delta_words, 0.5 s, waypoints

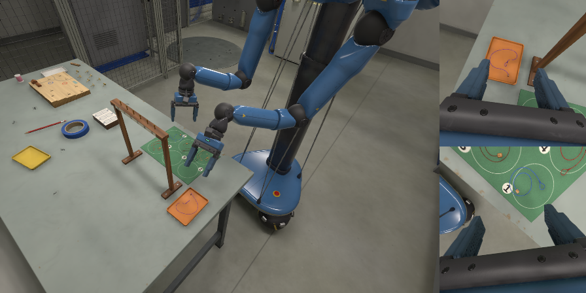R -127 691 856, -10 98 -18, -95 -15 -26, 94. L -41 641 514, -41 65 -65, -85 0 53, 70. Camera 771, 5 71 70, 100 -7 0

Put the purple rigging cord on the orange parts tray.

R right 0 L right 1 up 5 away 1 tipaway 0
